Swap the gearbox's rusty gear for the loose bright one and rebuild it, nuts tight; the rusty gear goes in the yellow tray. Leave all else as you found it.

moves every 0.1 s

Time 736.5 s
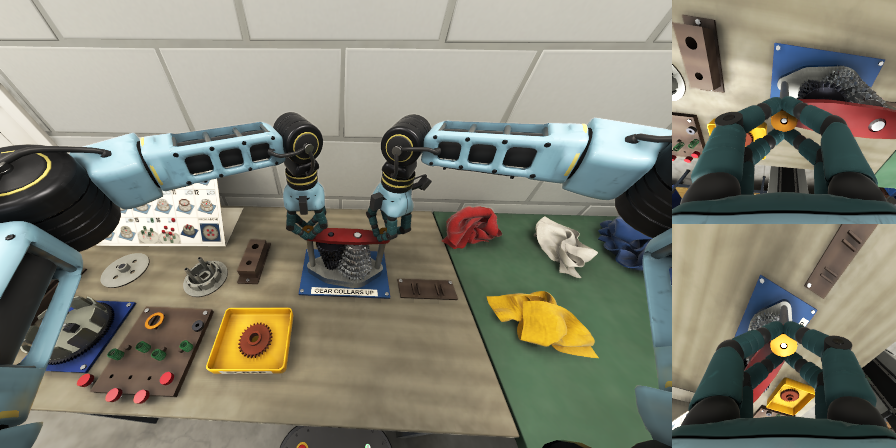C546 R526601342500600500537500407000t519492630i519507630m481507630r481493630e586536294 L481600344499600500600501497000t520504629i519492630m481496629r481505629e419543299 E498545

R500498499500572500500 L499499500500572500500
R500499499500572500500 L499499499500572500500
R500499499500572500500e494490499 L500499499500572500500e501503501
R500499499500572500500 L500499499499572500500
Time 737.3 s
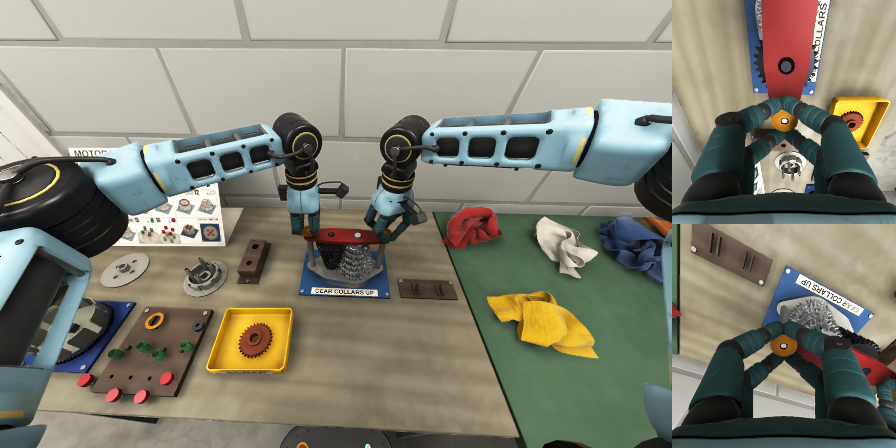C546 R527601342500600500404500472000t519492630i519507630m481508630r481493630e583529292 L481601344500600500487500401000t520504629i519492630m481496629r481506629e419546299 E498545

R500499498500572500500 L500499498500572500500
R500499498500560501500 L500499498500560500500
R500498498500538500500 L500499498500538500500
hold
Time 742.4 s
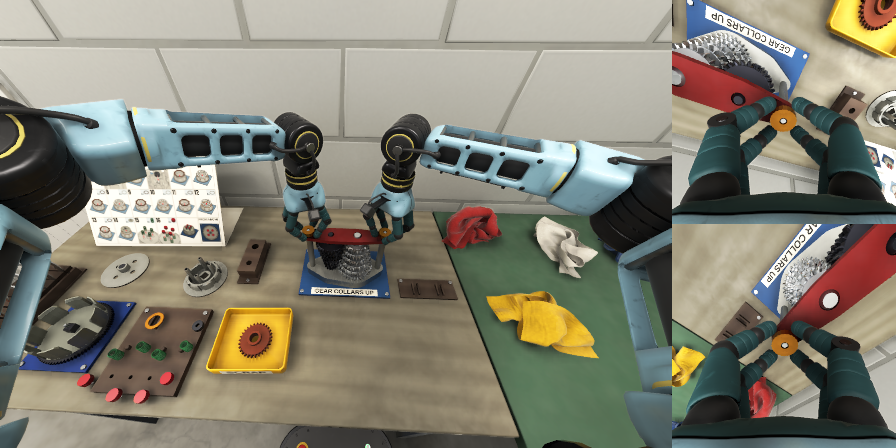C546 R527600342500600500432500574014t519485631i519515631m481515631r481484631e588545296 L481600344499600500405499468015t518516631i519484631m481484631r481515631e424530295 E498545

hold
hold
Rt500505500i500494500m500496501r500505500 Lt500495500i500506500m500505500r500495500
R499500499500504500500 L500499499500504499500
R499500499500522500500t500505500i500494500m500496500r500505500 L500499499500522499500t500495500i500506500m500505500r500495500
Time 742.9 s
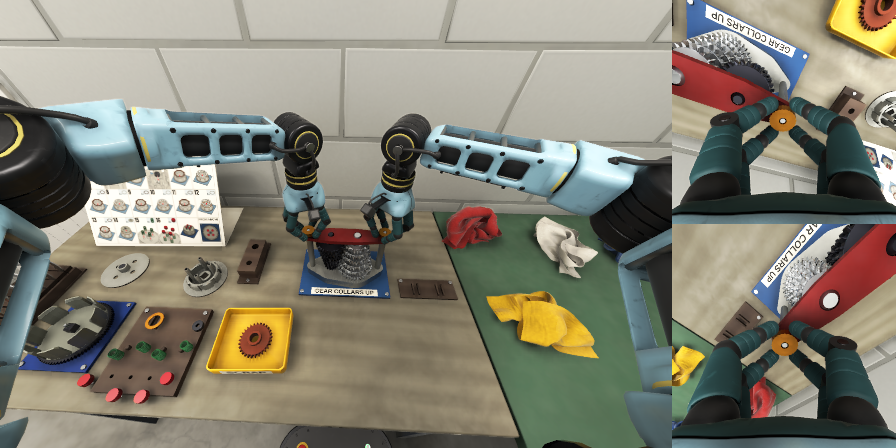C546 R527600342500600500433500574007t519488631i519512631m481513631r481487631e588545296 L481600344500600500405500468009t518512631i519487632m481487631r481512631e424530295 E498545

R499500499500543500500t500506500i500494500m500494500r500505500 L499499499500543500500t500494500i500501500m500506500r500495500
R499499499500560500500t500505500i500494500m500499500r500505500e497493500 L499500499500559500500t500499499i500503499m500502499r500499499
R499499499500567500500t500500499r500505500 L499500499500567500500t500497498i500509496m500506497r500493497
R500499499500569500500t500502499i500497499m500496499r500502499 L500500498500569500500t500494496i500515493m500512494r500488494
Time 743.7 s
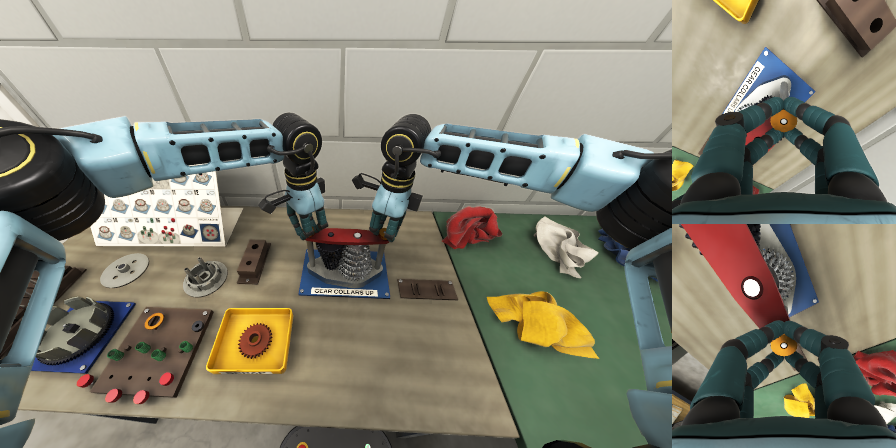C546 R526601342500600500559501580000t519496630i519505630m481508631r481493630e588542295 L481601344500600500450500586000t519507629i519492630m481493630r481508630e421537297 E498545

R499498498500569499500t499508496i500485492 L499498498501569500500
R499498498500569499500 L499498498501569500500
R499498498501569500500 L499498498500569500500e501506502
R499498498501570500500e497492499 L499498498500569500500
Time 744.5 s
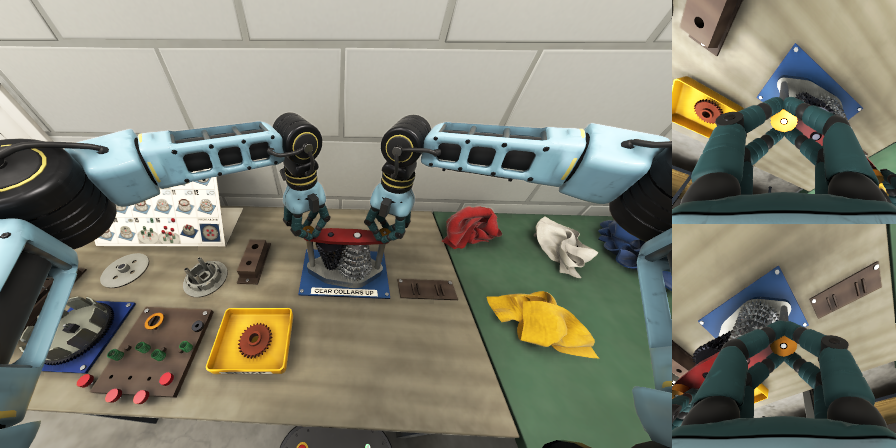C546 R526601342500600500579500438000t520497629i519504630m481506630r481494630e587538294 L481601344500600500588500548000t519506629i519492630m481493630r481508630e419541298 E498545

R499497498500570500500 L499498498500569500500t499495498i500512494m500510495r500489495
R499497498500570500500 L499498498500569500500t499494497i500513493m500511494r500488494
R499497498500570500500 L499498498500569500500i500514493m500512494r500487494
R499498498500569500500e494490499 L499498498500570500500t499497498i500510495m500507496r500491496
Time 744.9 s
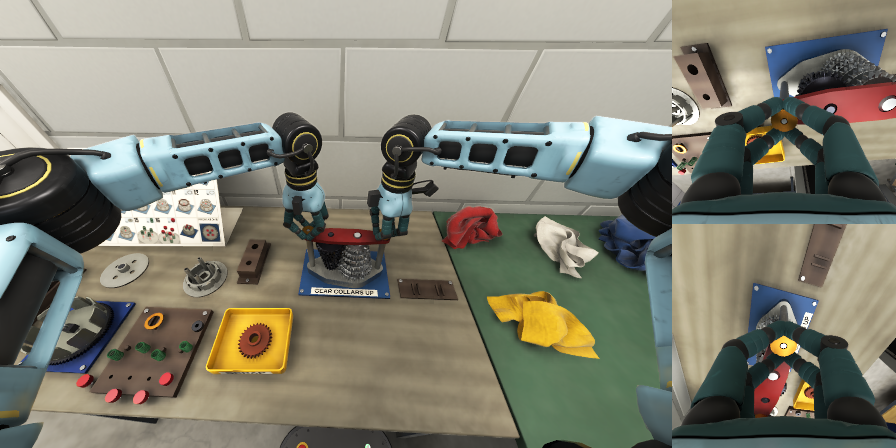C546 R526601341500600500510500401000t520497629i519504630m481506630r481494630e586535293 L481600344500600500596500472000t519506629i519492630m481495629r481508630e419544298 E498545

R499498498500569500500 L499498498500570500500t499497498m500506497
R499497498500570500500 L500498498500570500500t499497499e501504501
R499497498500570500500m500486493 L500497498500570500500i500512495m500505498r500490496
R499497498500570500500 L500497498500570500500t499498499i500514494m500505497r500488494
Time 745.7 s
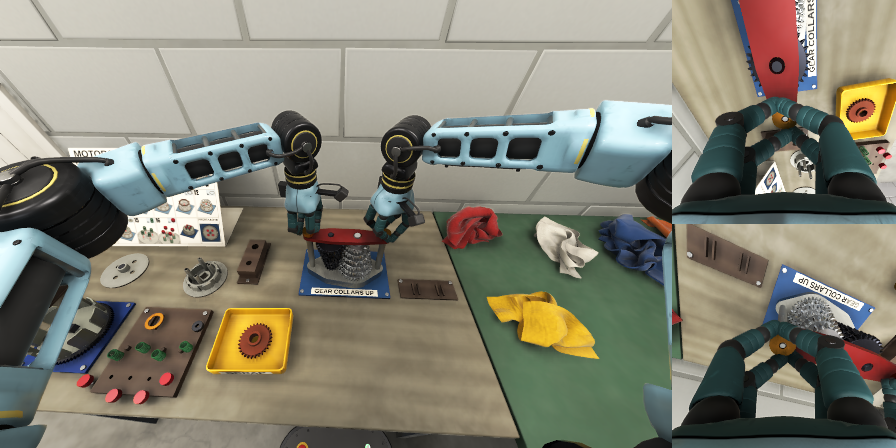C546 R526601341499600501405499469000t519490632i519500629m481509631r481499629e584529292 L481600344500600501470501404000t520498625i519491631m481503625r481510631e418547299 E498545

hold
Lt499500501
L499502498500503500500r500483492
Li500518491
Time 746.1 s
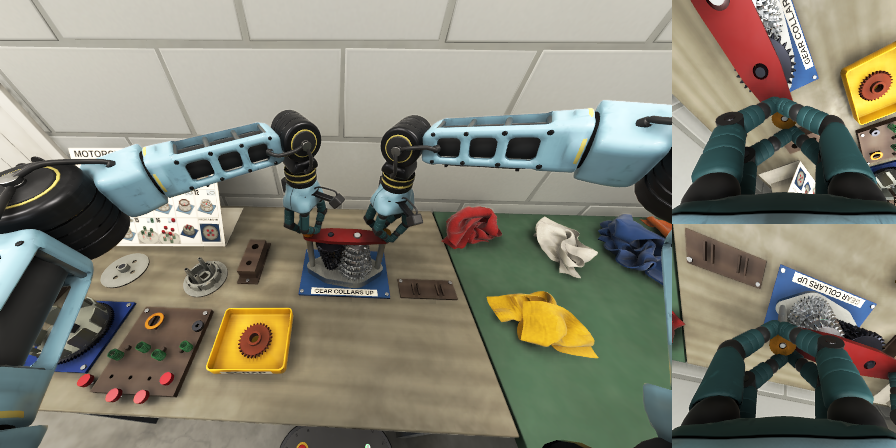C546 R526601342499600501404499471000t519490632i519500629m481509631r481498629e584529292 L481599344500600500450500414000t520498626i519490632m481503625r481510631e418547299 E498545

hold
hold
Lr500481491
R501497499
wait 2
R501497499500485499500t499512495i500493495m500485493r500507495 L499502498500481501500t499502502i500517492m500501500r500483492e502497500
R501496499500468499500t499503497i500503499m500495496r500497499 L499501498500464501500t499510504i500507496m500492503r500493496
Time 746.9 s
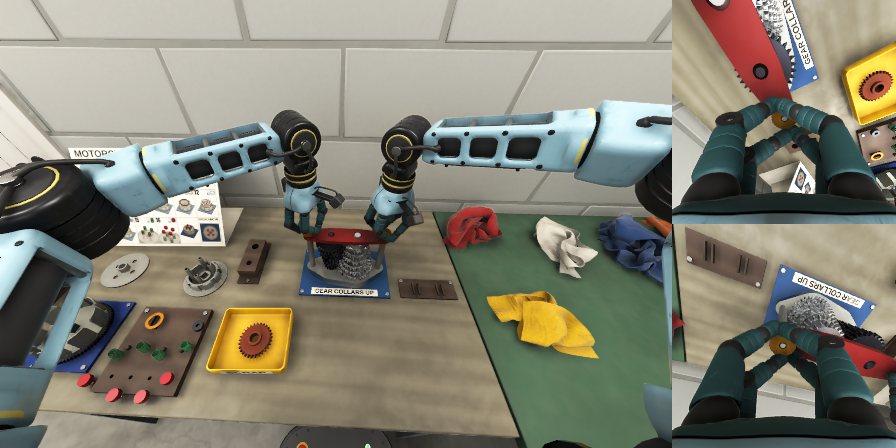C546 R526601342499600501405499468000t519491631i519502629m481509631r481498629e584530292 L481599344501600500453501412000t520498626i519490632m481502625r481511632e419547299 E498545

R501490499500469499500t499493499i500513501m500506499r500487501 L499496498500465501500t499518505i500495498m500482505r500504499
R501485499500481499500t499489500i500515501m500511500r500484502 L499491498t499519504i500489499m500480505r500508499
R500485499t499488501i500514501r500485502 L499491498500491500500t499519504i500487501m500483504r500508500
Rt500494501m500507501 Lt500509502i500492501m500491502
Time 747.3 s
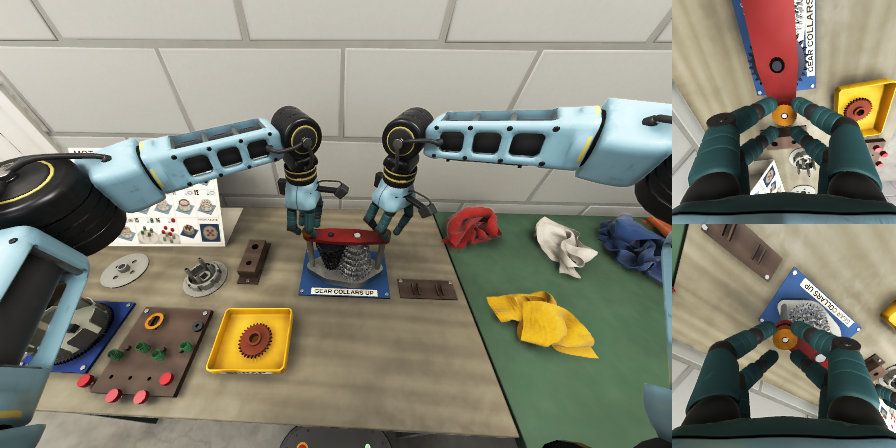C546 R527597342500600500418500443018t519482631i519517631m481516631r481484631e584530292 L481597344500600500481500402018t519517631i519483631m481484630r481516631e419545299 E498545

Rt500498500i500503500r500497500 Lt500502501i500497501
R499500499m500501500 L499499499t500499500
Rt500501500i500499500r500501500
Ri500499500 Li500501500
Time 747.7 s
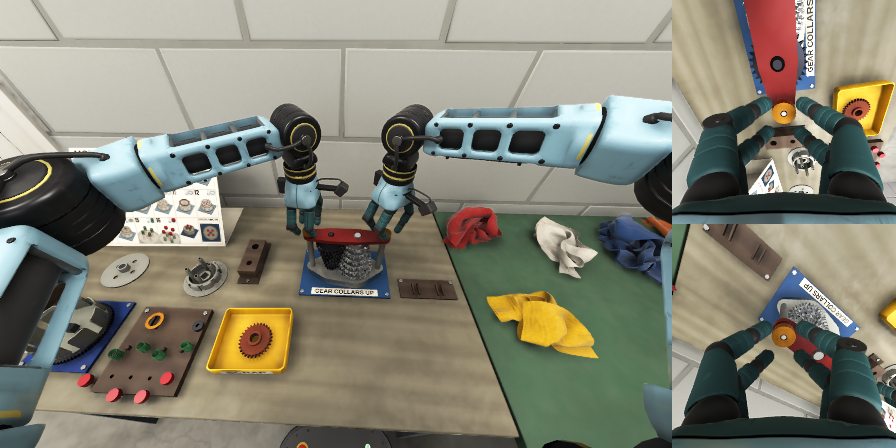C546 R526597342500600500418500443024t519481631i519520631m481519631r481480631e584530292 L481597344500600500482500402024t519520631i519480631m481481631r481519631e419545299 E498545

Ri500499500
hold
R500500498
hold
hold
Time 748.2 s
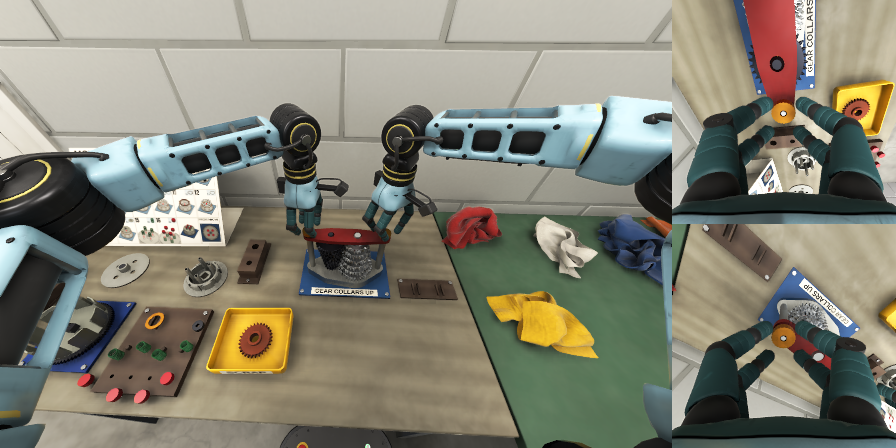C546 R527597342500600500418500443022t519481631i519519631m481519631r481481631e584530292 L481597344500600500482500402023t519520631i519481631m481481631r481519631e419545299 E498545

hold
R500491499t500494500i500506500m500506500r500494500 L500491498t500505500i500494500m500494500r500506500
R501482497500499500500t500482500i500517500m500518500r500482500 L498482497t500517500i500482500m500482500r500518500
R509473491500496500500t500472500i500528500m500528500r500472500 L490473492500497500500t500527500i500472500m500472500r500528500
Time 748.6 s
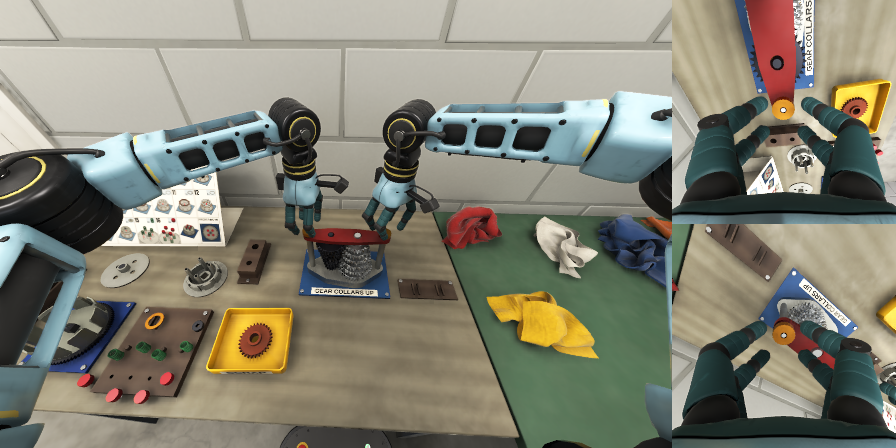C546 R527594341500600500418500443042t519470632i519529631m481529631r481471632e584529292 L481594344500600500482500402043t519530632i519471632m481471632r481528631e419544299 E498545

R518469483500493500500e517489483 L480469485500493500500r500524500
R530472473500488500500 L467472476500488500500t500513499i500485499
R538476466500485500500 L459477469500485500500
R542482462500483499500 L454482466499483500500e454493474
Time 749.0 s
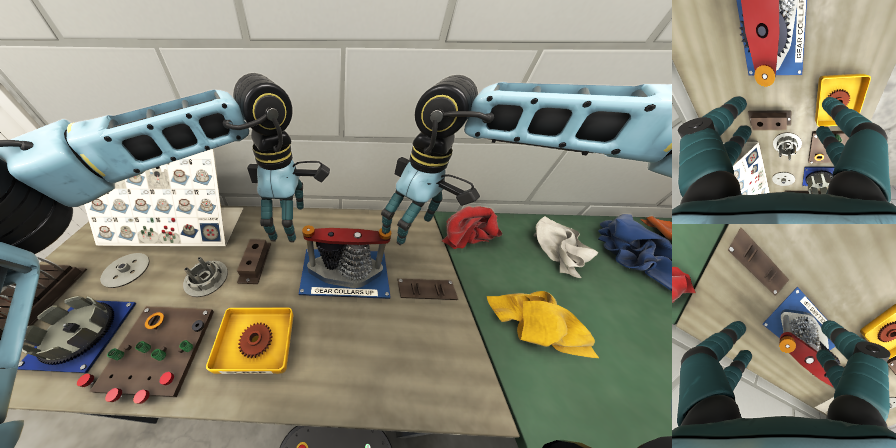C546 R537585333499600501426500432079t519452631i519547631m481547631r481453631e593526284 L470585337500600501495501400079t519548631i519453631m481453631r481547631e409540294 E498545

R542485464499484499500 L455485467499484500500
R534489470499487499500 L463489473499486500500
R526492478499490499500 L472492480499490501500
R515495487 L483496488499494501500
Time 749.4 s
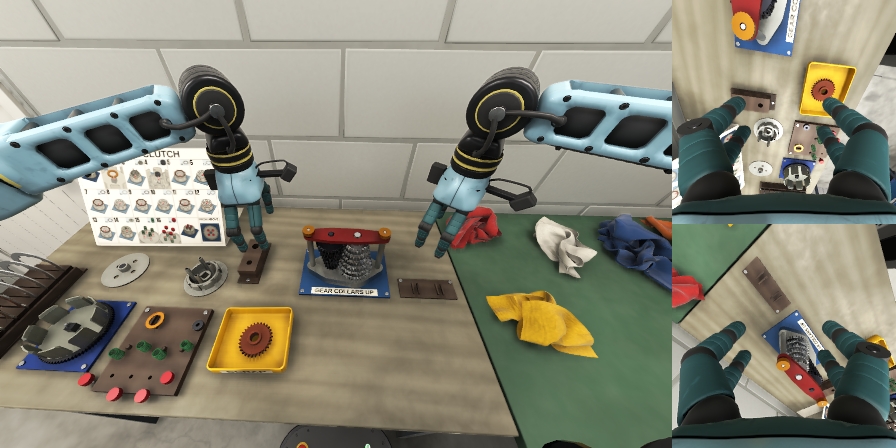C546 R547581324500600501437500422080t519452631i519548631m481548631r481452631e605529275 L458581329500600501510501400080t519548631i519452631m481452631r481548631e396539287 E498545

hold
R502499497
hold
hold
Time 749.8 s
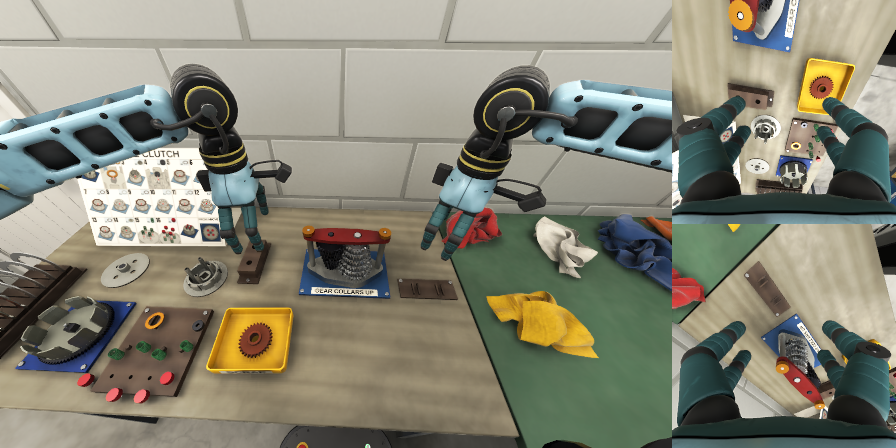C546 R549581323500600500438500421080t519452631i519548631m481548631r481452631e607529273 L457581328500600500511500401080t519548631i519452631m481452631r481548631e395539285 E498545

hold
hold
L500499499
hold
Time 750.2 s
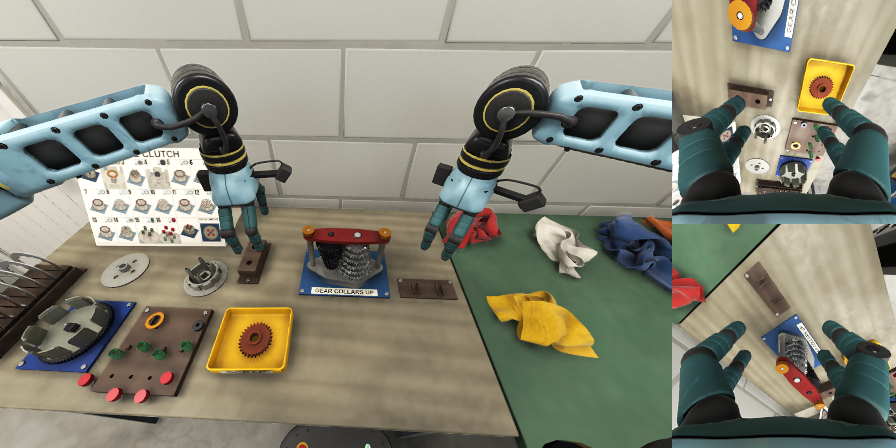C546 R549581323500600500438500422080t519452631i519548631m481548631r481452631e606529273 L457581328500600500511500401080t519548631i519452631m481452631r481548631e395539285 E498545

hold
hold
hold
hold
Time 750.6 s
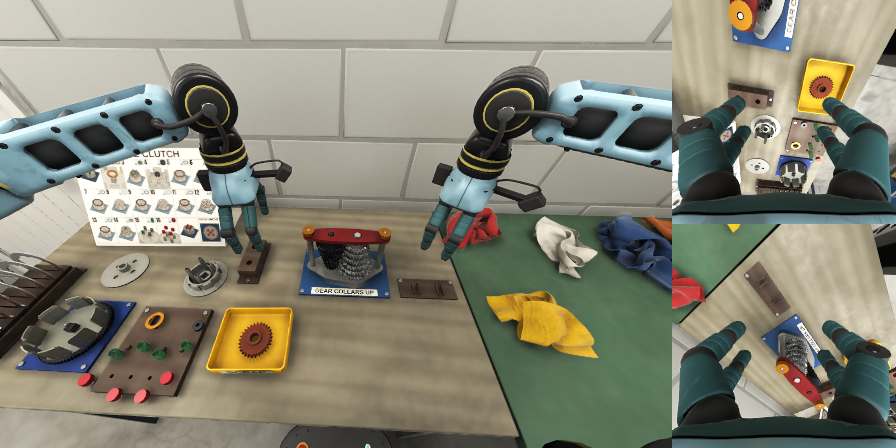C546 R549581323500600500438500422080t519452631i519548631m481548631r481452631e606529273 L457581328500600500511500401080t519548631i519452631m481452631r481548631e395539285 E498545

done
